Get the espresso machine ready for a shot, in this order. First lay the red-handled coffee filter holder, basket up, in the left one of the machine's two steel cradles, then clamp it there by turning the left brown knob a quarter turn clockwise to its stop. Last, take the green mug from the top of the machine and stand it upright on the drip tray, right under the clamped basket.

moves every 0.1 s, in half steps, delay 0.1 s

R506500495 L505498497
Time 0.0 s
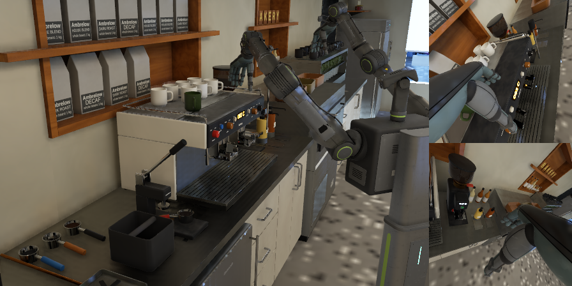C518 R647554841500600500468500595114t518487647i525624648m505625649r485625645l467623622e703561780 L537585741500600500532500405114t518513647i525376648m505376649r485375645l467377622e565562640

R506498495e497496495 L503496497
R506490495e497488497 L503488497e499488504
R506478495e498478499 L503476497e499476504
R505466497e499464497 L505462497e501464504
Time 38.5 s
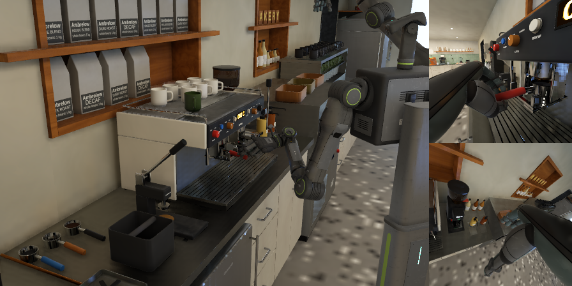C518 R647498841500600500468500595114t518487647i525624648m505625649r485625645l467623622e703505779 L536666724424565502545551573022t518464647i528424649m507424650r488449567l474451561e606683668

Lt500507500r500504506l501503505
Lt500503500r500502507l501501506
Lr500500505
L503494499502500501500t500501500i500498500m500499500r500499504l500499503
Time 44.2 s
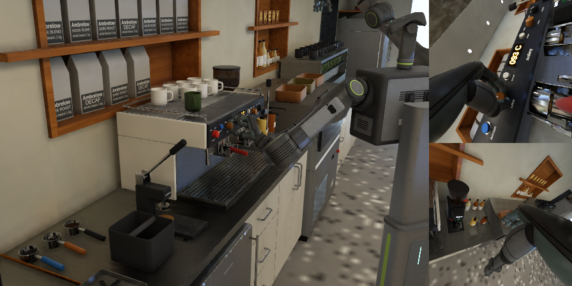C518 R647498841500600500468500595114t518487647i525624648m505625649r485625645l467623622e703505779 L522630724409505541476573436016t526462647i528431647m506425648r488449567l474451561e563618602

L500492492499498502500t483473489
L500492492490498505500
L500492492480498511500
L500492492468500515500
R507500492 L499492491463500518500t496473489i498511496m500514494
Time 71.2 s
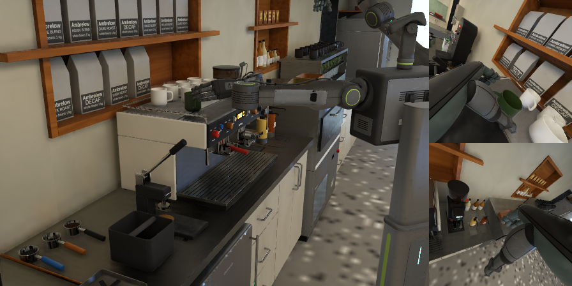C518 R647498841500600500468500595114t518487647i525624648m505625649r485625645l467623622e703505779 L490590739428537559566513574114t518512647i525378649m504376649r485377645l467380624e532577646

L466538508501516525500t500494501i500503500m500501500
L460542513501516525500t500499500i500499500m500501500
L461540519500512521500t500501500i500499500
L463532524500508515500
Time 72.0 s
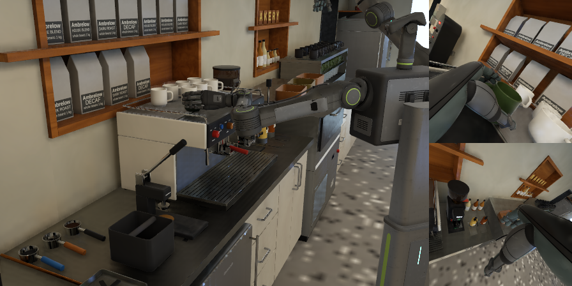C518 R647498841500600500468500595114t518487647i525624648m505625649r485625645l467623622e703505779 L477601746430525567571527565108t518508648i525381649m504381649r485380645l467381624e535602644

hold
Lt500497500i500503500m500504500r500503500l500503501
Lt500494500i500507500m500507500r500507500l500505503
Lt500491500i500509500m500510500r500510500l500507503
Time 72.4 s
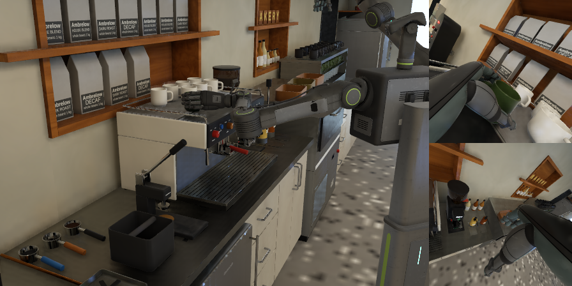C518 R647498841500600500468500595114t518487647i525624648m505625649r485625645l467623622e703505779 L477601747430524567571527565104t518505648i525384649m505383649r485382645l467383625e535603645

L503498499t500490500i500510500m500510500r500510500
Lt500490500i500510500m500510500r500510500l500506502
Lt500490500i500510500m500510500r500510500l500507502
Lt500491500i500498500m500510500r500511500l500509502
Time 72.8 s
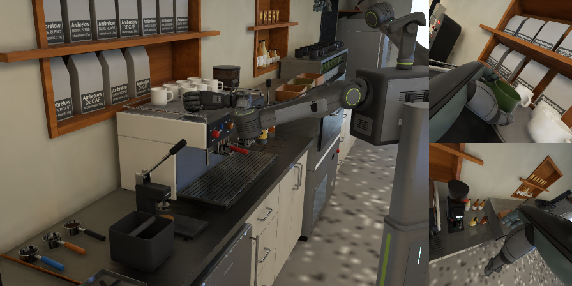C518 R647498841500600500468500595114t518487647i525624648m505625649r485625645l467623622e703505779 L477601747430524567571527565082t518494648i525394649m505395649r485394645l467390628e535604645

Lt500491500i500505500m500501500r500503500l500506501
Lt501478499i500513500m500502499
Lt502467496i499520499m500506498
hold
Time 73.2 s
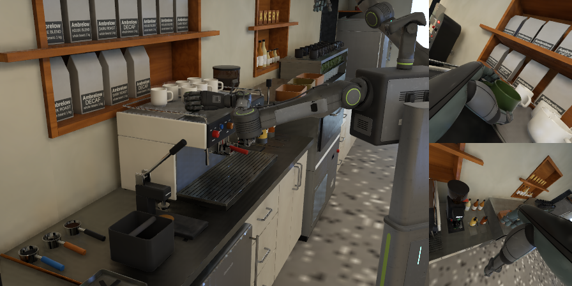C518 R647498841500600500468500595114t518487647i525624648m505625649r485625645l467623622e703505779 L477602747430524567571527565076t518491648i525395649m504399649r485401645l467398630e535604645

Lt502467495i500523499m501510499r500501500l500502500
Li500523498m501511499r500504500l500504500
Lt501467495
Lr500502500
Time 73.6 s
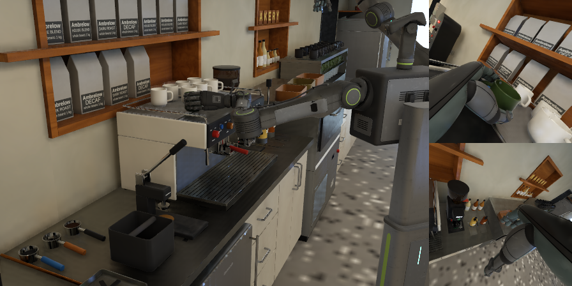C518 R647498841500600500468500595114t518487647i525624648m505625649r485625645l467623622e703505779 L477602747430524567571527565074t518490648i525396649m505400649r485403645l467402630e535604645

Lr500504500
L507488498
L511474497
L521462498500496500500
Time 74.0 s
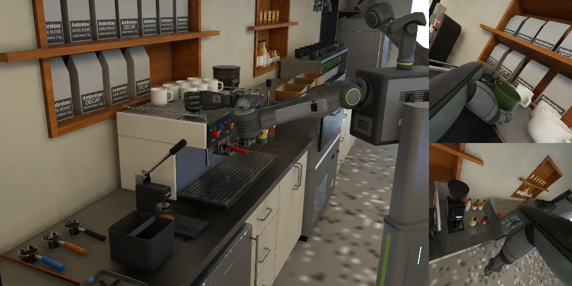C518 R647498841500600500468500595114t518487647i525624648m505625649r485625645l467623622e703505779 L477600747430524567571527565074t517491648i525397649m505400649r485404645l467402630e534602645

L535460500500494500500
L539470504500494500500t504465495r501504499
L527482502
hold
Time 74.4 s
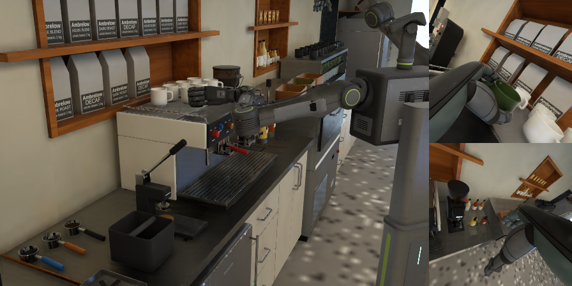C518 R647498841500600500468500595114t518487647i525624648m505625649r485625645l467623622e703505779 L482595747428525564569527567074t517491648i525397649m505400649r485404645l467402630e534602648

hold
hold
hold
L530494503501496503500
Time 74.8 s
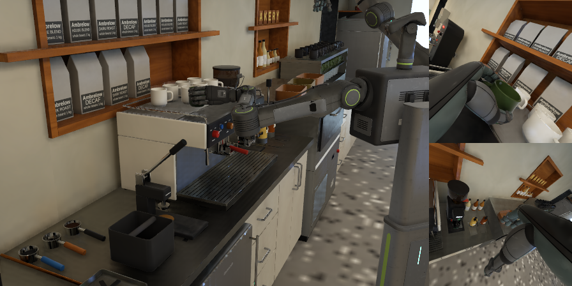C518 R647498841500600500468500595114t518487647i525624648m505625649r485625645l467623622e703505779 L482596747428524564569527567074t517491648i525397649m505401649r485404644l467402630e534602648

L559494512501492503500
L586496518503488503500
L597496524503486505500
L604498524505484506500
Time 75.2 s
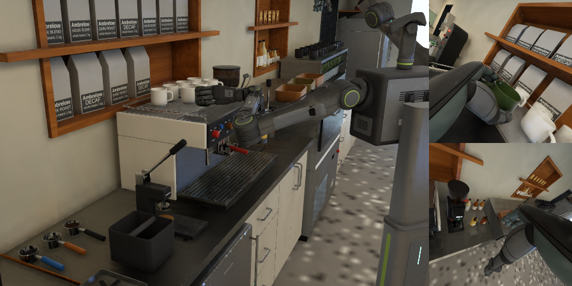C518 R647498841500600500468500595114t518487647i525624648m505625649r485625645l467623622e703505779 L494595749423523560564527572074t517491648i525397649m505401649r485404644l467402630e537620659

L606496524505484506500
L606496522505484506500
L606496522505486506500
L605498520505486506500
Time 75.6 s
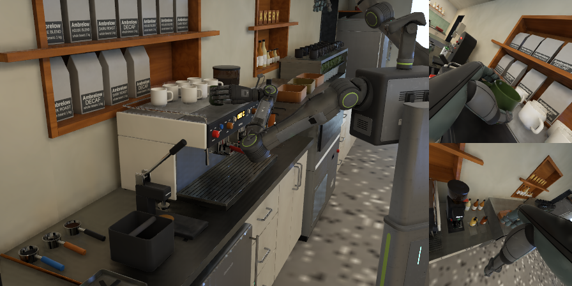C518 R647498841500600500468500595114t518487647i525624648m505625649r485625645l467623622e703505779 L511595753418520553557527578074t517491648i525397649m505401649r485405644l467402630e551645683

L605496518505484506500
L608496510503484505500
L611498501503484505500
L612500489501484503500
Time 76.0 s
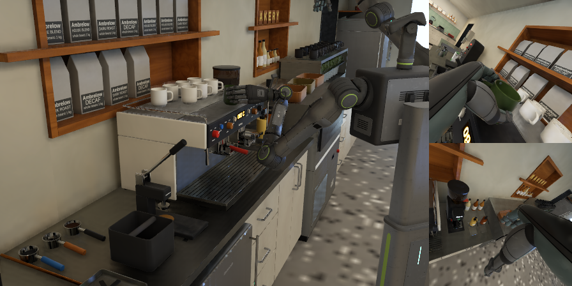C518 R647498841500600500468500595114t518487647i525624648m505625649r485625645l467623622e703505779 L529595755413517545549527583074t517491648i525397649m505401649r485405644l467402630e574662705

L613500479501484503500
L609506471500484500500
L604520469500484500500
L590542471501486498500
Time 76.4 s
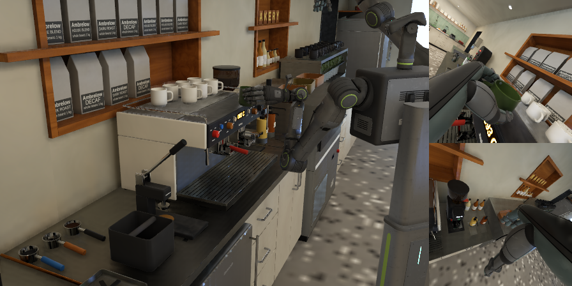C518 R647498841500600500468500595114t518487647i525624648m505625649r485625645l467623622e703505779 L545596751409518538541527587074t517491648i525397649m505401649r485405644l467402630e597671716

L562574482
L534602492499496497500
L511622497t504465495m500509499r500503500
L501628498499500496500
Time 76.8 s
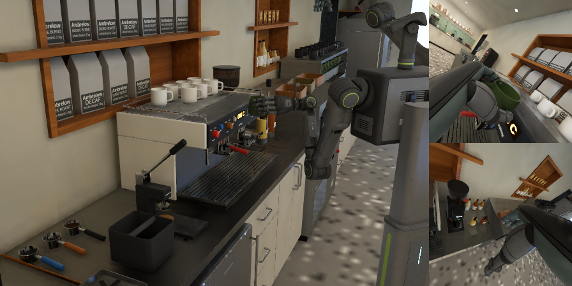C518 R648498841500600500468500595114t518487647i525624648m505625649r485625645l467623622e703505779 L555610749408519533537527589074t518491648i525397649m505401649r485405644l467402630e625679713

L499630497499500496500
L499628497499502496500
L497628497497502495500
L494626494497504495500
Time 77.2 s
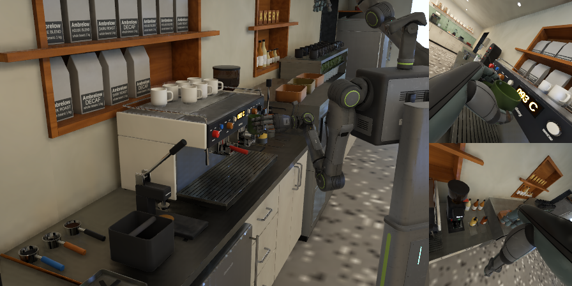C518 R647498841500600500468500595114t518487647i525624648m505625649r485625645l467623622e703505779 L554634748408521533538527589074t518491648i525397649m505401649r485405645l467402630e636685696

L488624492499504497500
L485624489499506497500
L483626488499506497500
L479624485499506496500
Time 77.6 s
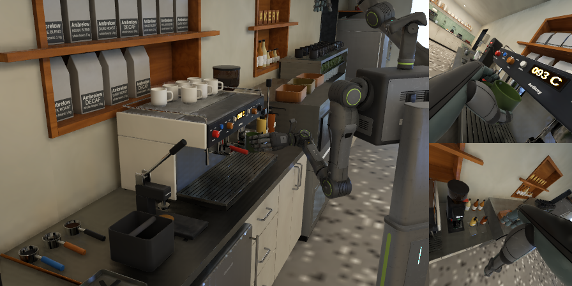C518 R647498841500600500468500595114t518487647i525624648m505625649r485625645l467623622e703505779 L551659747409522535541527587074t518491648i525397649m505401649r485405645l467402630e639687678

L467618486499506497500
L448606484499506497500
L422584480499506497500
L400560479499506497500
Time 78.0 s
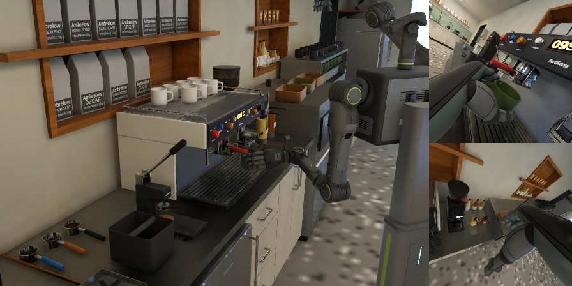C518 R647498841500600500468500595114t518487647i525624648m505625649r485625645l467623622e703505779 L543679745411523539544527586074t518491648i525397649m505401649r485405645l467402630e631688669

L386534477499506497500
L379518477
L381506480501504498500
L390502485
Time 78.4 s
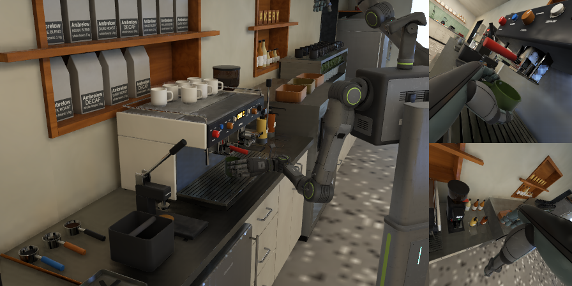C518 R647498841500600500468500595114t518487647i525624648m505625649r485625645l467623622e703505779 L521685742412524541547527584074t518491648i525397649m505401649r485405645l467402630e609684663

L411504491501504498500
L437508495498504499500
L465514498
L488514498
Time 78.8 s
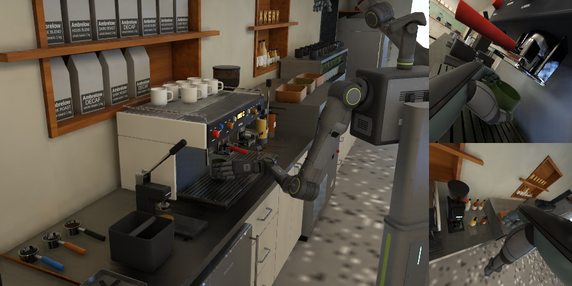C518 R647498841500600500468500595114t518487647i525624648m505625649r485625645l467623622e703505779 L507688740413524543549527583074t518491648i525397649m505401649r485405645l467402630e597680661

hold
hold
L504498499
hold
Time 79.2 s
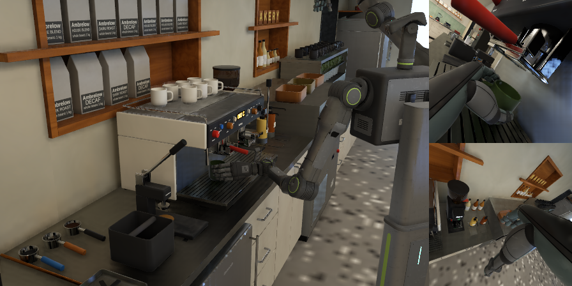C518 R647498841500600500468500595114t518487647i525624648m505625649r485625645l467623622e703505779 L507689741413524543549527583074t519491648i525397649m505401649r485405645l467402630e597680662

hold
Lt501477498i500514500m500506499r500501500
Lt500495500i500503500m500501500
Lt500501500i500499500m500499500r500499500
